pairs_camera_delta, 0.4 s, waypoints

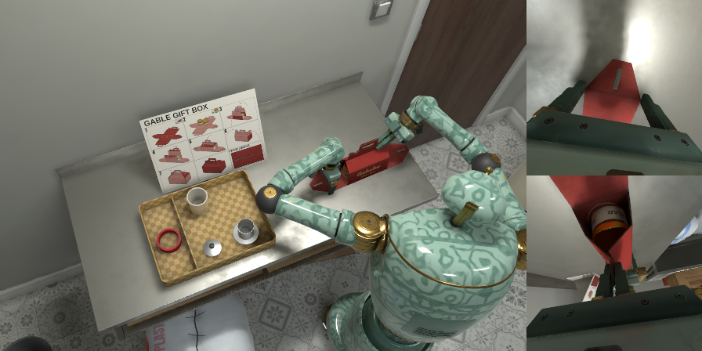R 429 -113 1756, -65 61 45, 41 78 -47, 6. L 231 19 1797, -2 51 86, -42 -79 46, 99. Base. Camera 1561, 2 -51 -86

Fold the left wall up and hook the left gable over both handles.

R: position x=-1 y=+5 z=+7 rotation rx=+8.2 ry=-2.7 rz=+1.7 grip=+1 | L: position x=+0 y=+1 z=+1 rotation rx=+0.0 ry=+0.1 rz=+0.1 grip=-4 | base forward=+0 left=+0 turn_left=+0.0
